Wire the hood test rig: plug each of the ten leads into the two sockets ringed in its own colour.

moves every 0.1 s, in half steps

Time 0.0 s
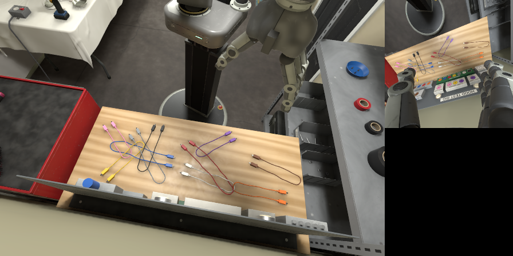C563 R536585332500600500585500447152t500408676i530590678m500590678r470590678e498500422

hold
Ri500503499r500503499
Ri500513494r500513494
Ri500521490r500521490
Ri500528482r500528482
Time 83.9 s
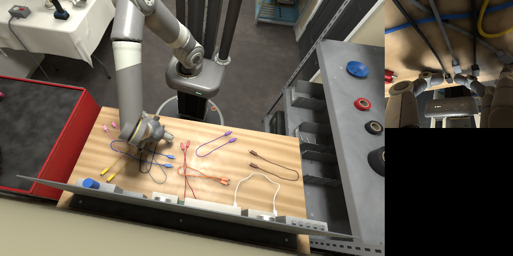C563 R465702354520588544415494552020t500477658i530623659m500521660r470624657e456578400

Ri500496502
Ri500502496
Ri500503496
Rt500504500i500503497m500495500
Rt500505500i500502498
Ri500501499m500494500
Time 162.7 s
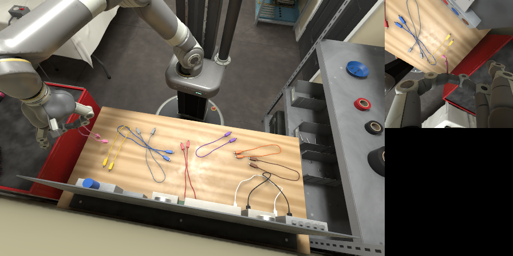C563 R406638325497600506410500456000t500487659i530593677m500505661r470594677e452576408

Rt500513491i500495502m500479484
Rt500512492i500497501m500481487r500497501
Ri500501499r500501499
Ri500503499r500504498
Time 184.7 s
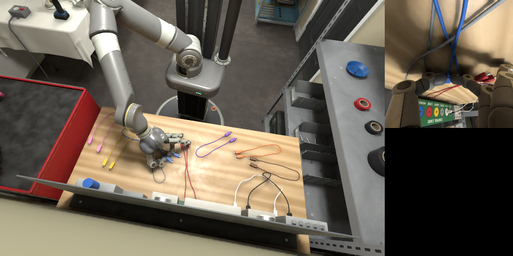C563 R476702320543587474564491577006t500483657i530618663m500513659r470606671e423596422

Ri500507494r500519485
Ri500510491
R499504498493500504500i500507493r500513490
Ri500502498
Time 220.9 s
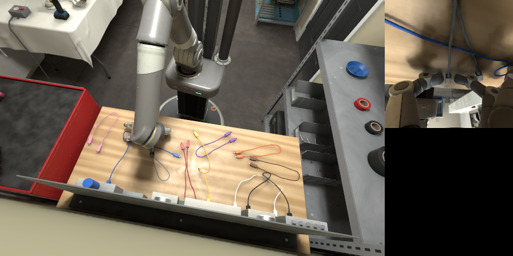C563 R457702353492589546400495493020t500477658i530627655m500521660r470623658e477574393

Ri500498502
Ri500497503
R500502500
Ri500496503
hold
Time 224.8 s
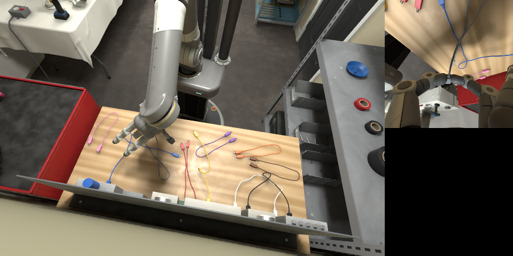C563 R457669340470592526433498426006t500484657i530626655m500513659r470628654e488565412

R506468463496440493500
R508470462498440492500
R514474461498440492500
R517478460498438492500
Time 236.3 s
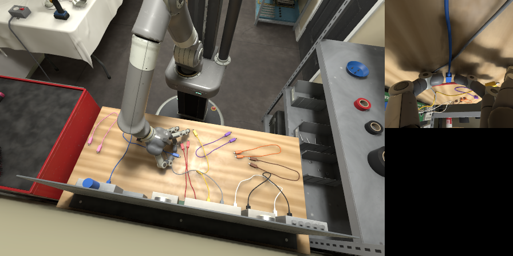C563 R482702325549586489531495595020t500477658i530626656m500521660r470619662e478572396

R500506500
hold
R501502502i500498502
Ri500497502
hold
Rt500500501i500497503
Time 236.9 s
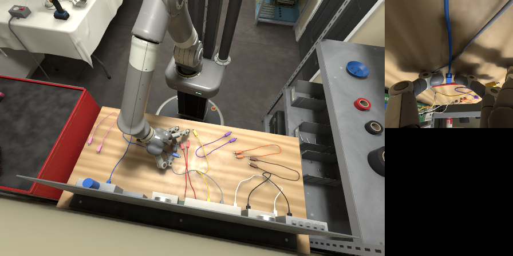C563 R482702325549587489531495595020t500477657i530626655m500521660r470619662e478573395

Ri500497503
hold
Ri500496504
hold
hold
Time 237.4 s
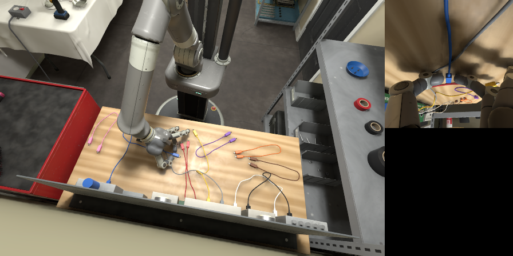C563 R482702325549587489531495595020t500477658i530626656m500521660r470619662e478573395

Rt500505500i500498502m500495500
Ri500499501
Rm500495500
Rt500504500m500495500
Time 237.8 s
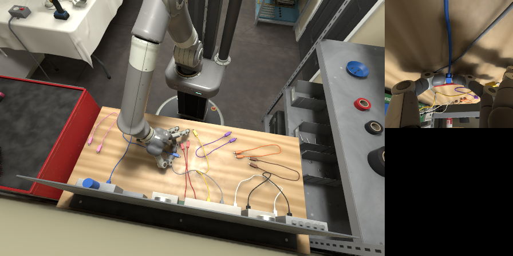C563 R482702325549587489531494595012t500481658i530626656m500516660r470619662e478573395

Rt500503500m500495500
Rt500502498m500493496r500505495
Rt500511493i500495504m500479487r500502498
Rt500519487i500492507m500469477r500499501
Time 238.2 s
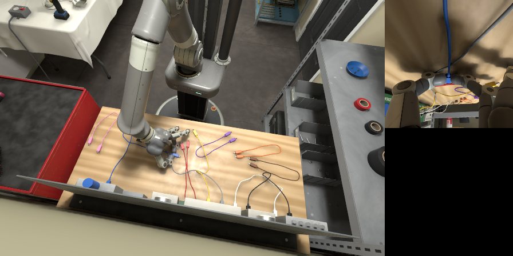C563 R482702325549587489531494595007t500483657i530626656m500513659r470618663e478573395

Rt500522486m500467475r500495504
Rr500494504
Rr500494505
Ri500492506m500466475r500494504
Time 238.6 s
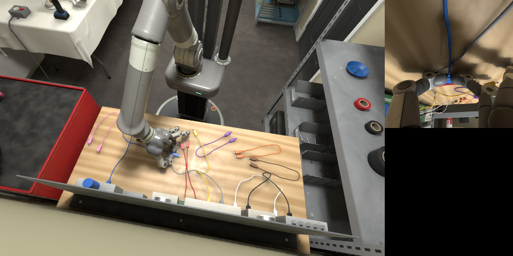C563 R482702325549587490531494595006t500484657i530625657m500513659r470611668e478573395

Rr500492505
Ri500502498r500515488
Ri500501499r500516488
Ri500497503
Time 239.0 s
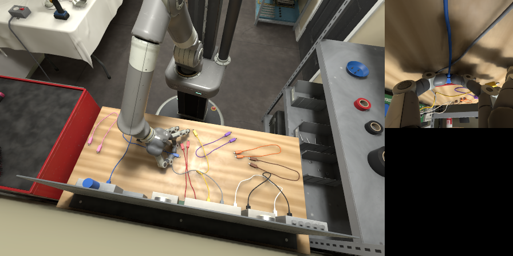C563 R482702325549587490531494595006t500484657i530626655m500513660r470622660e478573395

Ri500493507r500507493
hold
Rr500504496
Rr500506495
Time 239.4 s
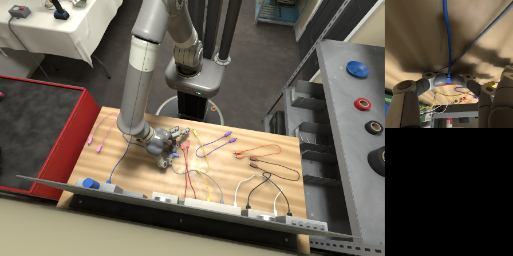C563 R482702325549587490530494595006t500484657i530624658m500513660r470622660e478573395

hold
hold
hold
R501482496494502500500
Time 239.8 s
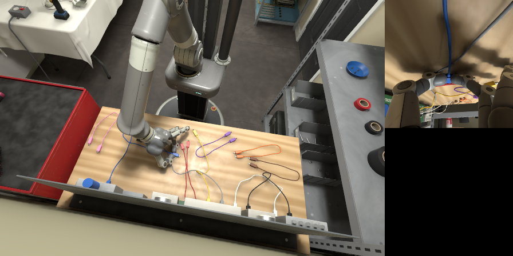C563 R482702325549587490530493595006t500484657i530623659m500513660r470627654e478573395

R502458493490510501500
R503440489482530501500i500506494r500499501
R503434482475548501500i500508493
R504440472472556498500
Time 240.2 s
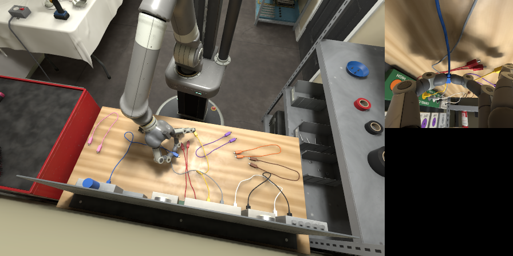C563 R483689321543584466555507584006t500484657i530622660m500513660r470627655e484566409

R506452465474556495500
R505466461476556497500
R505474459479556498500
R506482457484556501500
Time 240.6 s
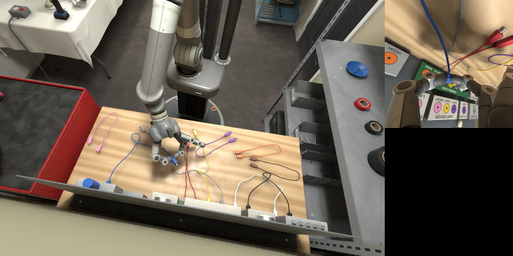C563 R483681311523575437585517551006t500484657i530626656m500513660r470626655e490563422

R507486452488556503500
R511492451497556503500
R513494451503554503500
R515492450502546501500
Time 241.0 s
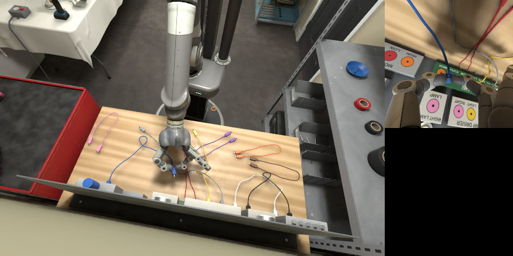C563 R484680301494574433597519512006t500484657i530626656m500513660r470626655e493563422

R515494452501534498500
R517496458505526494500
R520500467510522493500
R523506479514516490500
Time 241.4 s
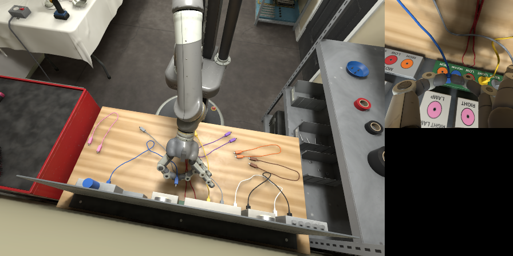C563 R488680293484578440599515493006t500484657i530626656m500513660r470626655e493565413

R526512488515508487500
R524520489516504485500
R522528483513502482500
R516534475511502480500
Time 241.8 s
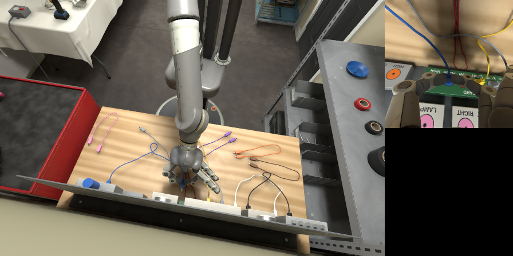C563 R493685290492586449600503491006t500484657i530626656m500513660r470626655e489567405

R506532471507504481500
R502518479503502489500
R500506492501500496500
hold
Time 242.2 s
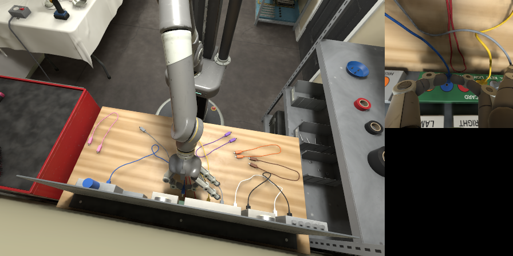C563 R494689286498588452599496489006t500484657i530626656m500513660r470626655e484570399

hold
hold
hold
hold
R498500494
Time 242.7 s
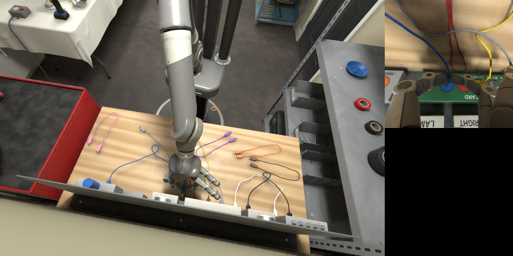C563 R494689286498588452599496489006t500484657i530626656m500513660r470626655e484570399

R496500487
R497500484
R497500484
R499500488
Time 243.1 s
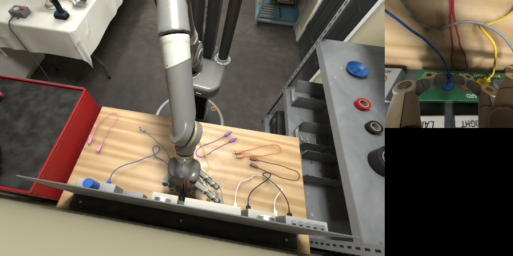C563 R493689283498588452599496489006t500484657i530626656m500513660r470626655e483571396

R499500488
R499500490
R499500490
R499500488
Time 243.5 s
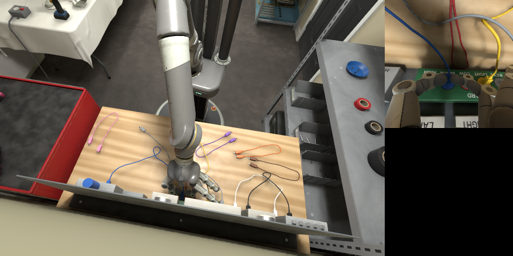C563 R493689281498588452599496489006t500484657i530626656m500513660r470626655e483572395

R497502484
R497502484
R497502482
R498502480
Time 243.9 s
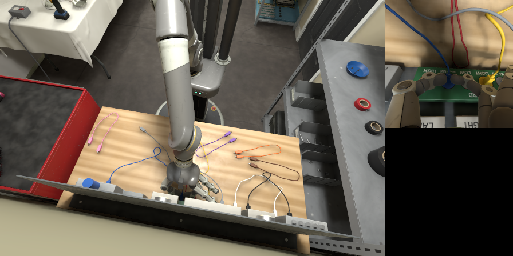C563 R493689279498588452599496490006t500484657i530626656m500513660r470627655e482573393

R498502480r500499501
R498502478r500498501
R498502480
R498502486
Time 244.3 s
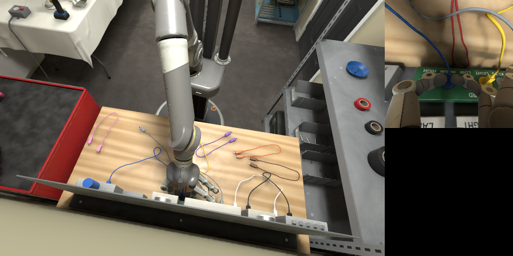C563 R493689279498588452599496490006t500484657i530626656m500513660r470627655e482573393

R500500494r500497502
R500500500
R502498506
hold
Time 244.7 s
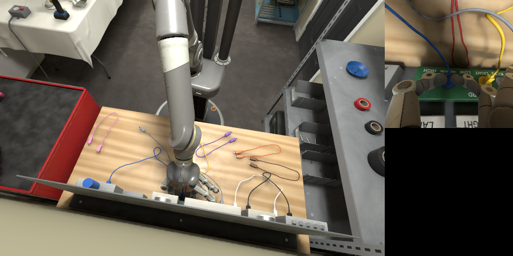C563 R493689280498587451599497490006t500484657i530626656m500513660r470624656e482573394

R501500504
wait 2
Rt500511494m500481489r500499501
Rt500501500m500499500r500500501
Rt500498500m500501500r500499500
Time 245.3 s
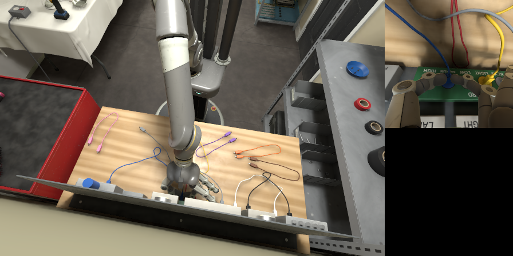C563 R493689280498587451599497490007t500483658i530626656m500513661r470625656e482573394

Rt500497500m500502500r500499500
Rt500496499m500502499r500501499
Rt500494500m500506499r500500501
Rt500495500i500499501m500507499r500501500
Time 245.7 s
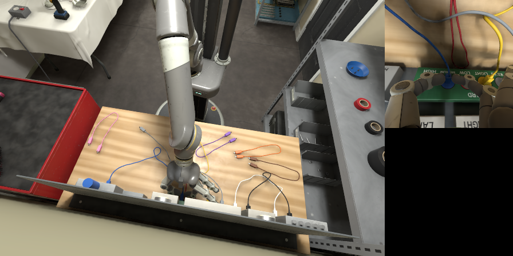C563 R493689280498588452599496489014t500479658i530626656m500517661r470625656e482573394

R500500500t500498500m500504499r500500501
Rm500501500
hold
hold
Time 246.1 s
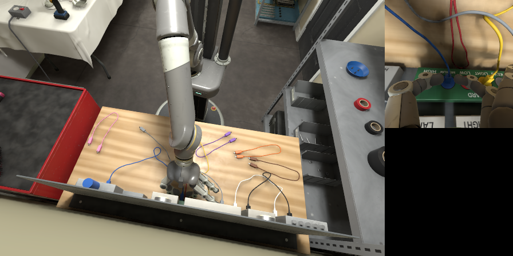C563 R493689280498588452599496489020t500477658i530625657m500521660r470625656e482573394

hold
R502484520500502500500
R502468543500504500500
R499452567500514500500
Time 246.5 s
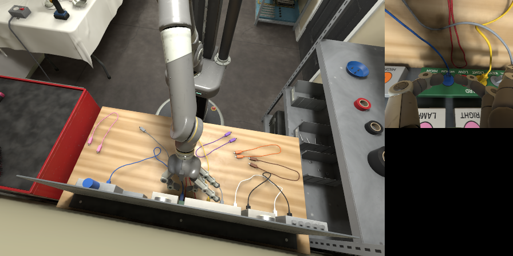C563 R493684287497587452599496486020t500477658i530625657m500521660r470625657e484570400

R490448582502526499500
R479452585502542499500
R465460581502554501500
R457474569504560501500
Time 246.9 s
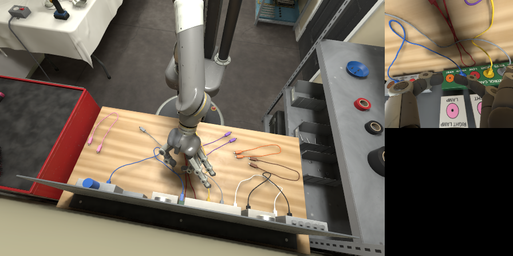C563 R487674305481588456589496455020t500477658i530625657m500521660r470625657e493563418

R455484559504562499500
R452492551502564499500
R452496549502564501500
R451498547504562501500
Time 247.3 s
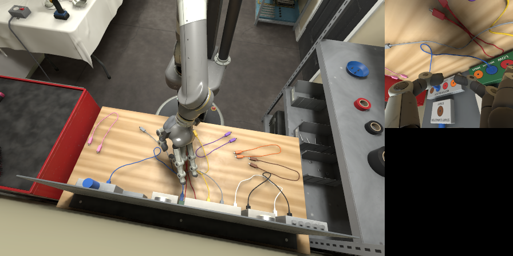C563 R477673317464588470558496419020t500477658i530625657m500521660r470625657e495563423

R451500547502564499500
R452504549502564499500
R452506549502562499500
R452506549502562499500
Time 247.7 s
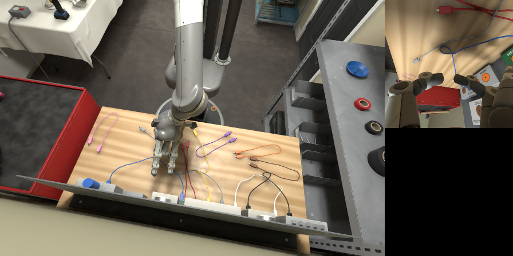C563 R466673328456589490514496401020t500477658i530625657m500521660r470625657e494563421

R452508551502564499500
R455512553502562499500
R455516553502562499500
R455522553500562500500
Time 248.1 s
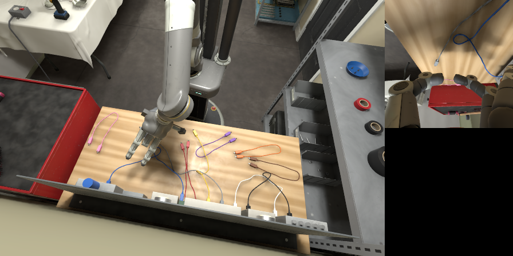C563 R456676340457590512466496406020t500477658i530625657m500521660r470625657e491564417

R454532551500560500500
R456550550500558500500
R461566545500552500500
R473566531500534500500e468516461
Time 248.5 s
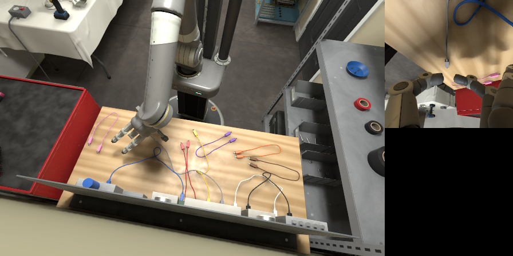C563 R447688351466590528431496428020t500477658i530625657m500521660r470625657e486566410

R487556514500514500500
R497532505500504500500
hold
R500500500
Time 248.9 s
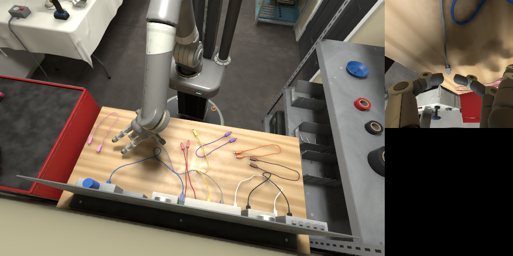C563 R446694352467590530428496431020t500477658i530625657m500521660r470625657e483568405

hold
R500500500
hold
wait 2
R501506502502494501500
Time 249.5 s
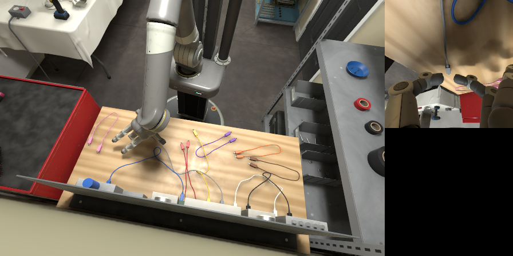C563 R446694352467590530428496431020t500477658i530625657m500521660r470625657e483568405

R499514502503490503500
R499524504504486505500
R498528507504484507500
R497526505504488505500
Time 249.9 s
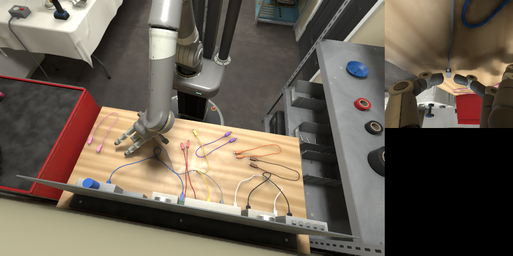C563 R446699353461587529436496424020t500477658i530625657m500521660r470625657e483569403

R499518502
R499514502501498502500
R498510501i500502498
R500506500
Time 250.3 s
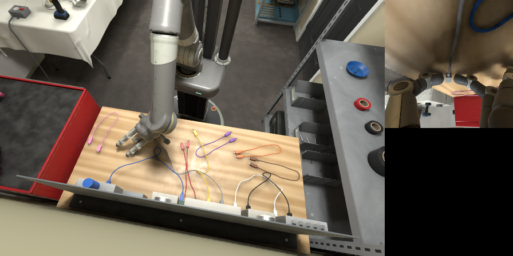C563 R445702353458586528438495422020t500477658i530626656m500521660r470625657e483570401

Ri500502498
hold
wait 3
Rt500500501i500499500
hold
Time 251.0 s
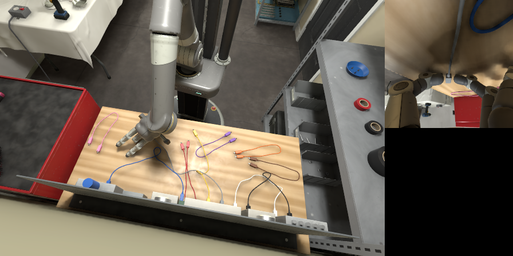C563 R445702353458587528438495422020t500477657i530627654m500521660r470625657e483570401

hold
Rt500505500i500498502m500495500
Ri500499501
Rt500505500m500495500
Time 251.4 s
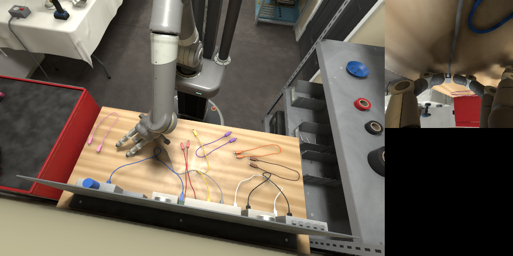C563 R445702353458587527438494422014t500480658i530625656m500517660r470625657e483570401

Rt500504500m500495500
Rt500503500m500495500
Rt500502498i500498501m500493496r500499501
Rt500510492i500496504m500481487r500496503
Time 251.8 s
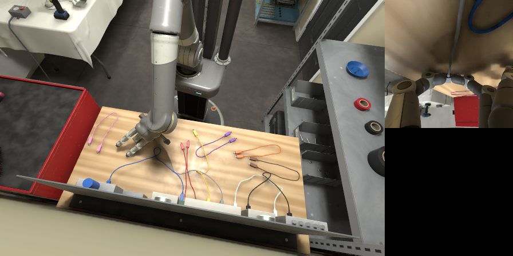C563 R445702353458587527438494422009t500482658i530625656m500515661r470625657e483570401

Rt500518487i500492507m500470477r500492506
Rt500520486i500489509m500469476r500492507
Rt500520487i500489509m500468477r500492506
Ri500488509r500492506
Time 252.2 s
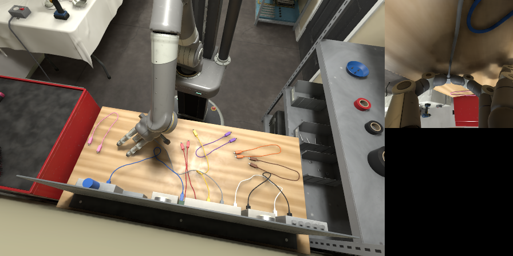C563 R445702353458587526438493422006t500483656i530621660m500513659r470618663e483569401

Ri500488509r500491506
Rt500520487i500489509r500497502
Ri500507494r500508494
Ri500511490r500508494
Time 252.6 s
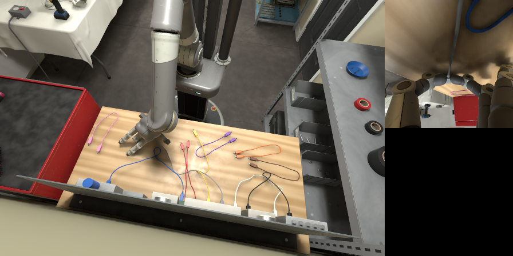C563 R445702353457587525438492422006t500483657i530619662m500513659r470605672e483569402

Ri500512488r500508494
Ri500506494r500508494
Ri500494506
Ri500493507r500508494
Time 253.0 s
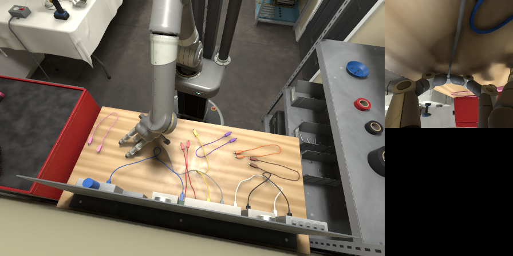C563 R445702353458587528438495422006t500483657i530629652m500513659r470609670e483570400

Rr500508494
Ri500491508r500508494
Ri500489509r500508494
Ri500489510r500508494
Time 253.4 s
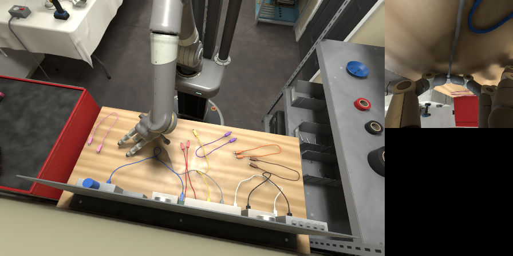C563 R445702353458587527438494422006t500483657i530624658m500513659r470614666e483570401

Ri500488510r500508494
Ri500489509r500508493
Ri500490508r500507493
R501492502505502496500
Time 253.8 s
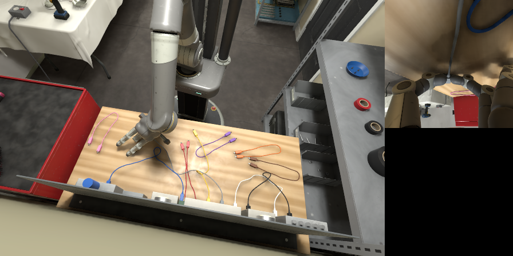C563 R445702353458587526438493422006t500483657i530621660m500513659r470621660e483569401

R501470498505504494500
R503446489503504495500i500505496r500506494
R506422477500504494500
R516412470500498492500
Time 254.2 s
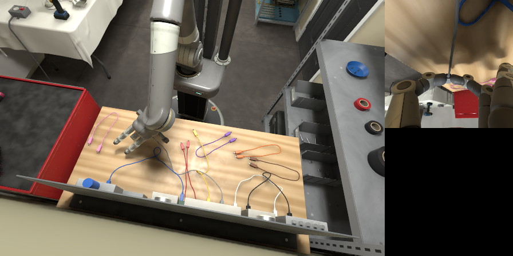C563 R446690350462588528436496424006t500483657i530618663m500513659r470622660e485567407

R524414460500488492500
R532422453498480492500
R540432445498472492500
R550442444498464492500
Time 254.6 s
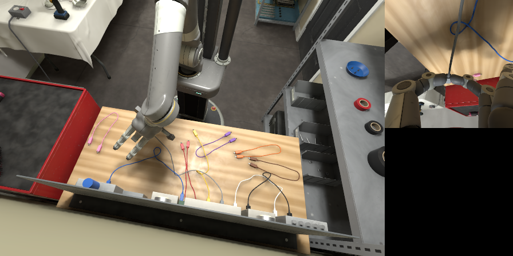C563 R453673340464591520448498415006t500483657i530621660m500513659r470622659e489565413

R561450445499458490500
R571458450499454490500
R575466456498452492500
R580470458498450492500
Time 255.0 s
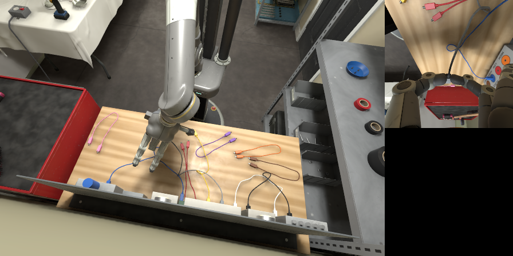C563 R468663328465593507480500402006t500483657i530621660m500513659r470622659e492564416

R585474463500450492500
R588478466500450492500
R589482468500450492500
R587482471502450493500
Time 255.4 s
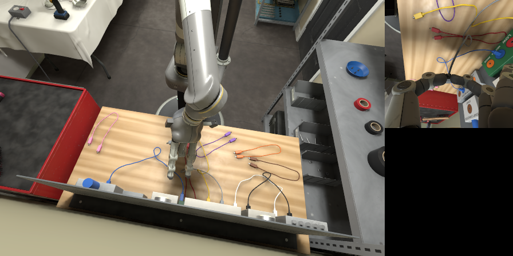C563 R488658320470595494519500402006t500483657i530621660m500513659r470622659e494564418

R590484472502450493500
R592488471500452494500
R592488471501454496500
R590488474501456498500
